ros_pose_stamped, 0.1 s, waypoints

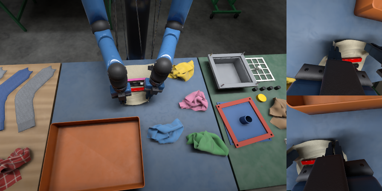R 494 -64 42, 18 2 -98, 20 -98 1, 10. L 464 74 43, 21 -20 -96, 3 -98 21, 2. Base. Camera 738 10 704, -39 5 -92, 0 100 6
right_pose: {position: {x: 0.4942, y: -0.0644, z: 0.0416}, orientation: {x: -0.991, y: -0.102, z: -0.089, w: 0.003}}
right_gripper: {position: 0.0101}
left_pose: {position: {x: 0.4639, y: 0.0743, z: 0.0432}, orientation: {x: 0.989, y: 0.025, z: 0.106, w: 0.102}}
left_gripper: {position: 0.0022}
base: {forward: 0.0000, left: 0.0000, turn_left: 0.000}

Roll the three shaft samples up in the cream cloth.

right_pose: {position: {x: 0.4799, y: -0.0657, z: 0.0501}, orientation: {x: -0.986, y: -0.102, z: -0.134, w: 0.004}}
right_gripper: {position: 0.0065}
left_pose: {position: {x: 0.4536, y: 0.0725, z: 0.0526}, orientation: {x: 0.982, y: 0.019, z: 0.158, w: 0.100}}
left_gripper: {position: 0.0000}
base: {forward: 0.0002, left: 0.0000, turn_left: 0.000}
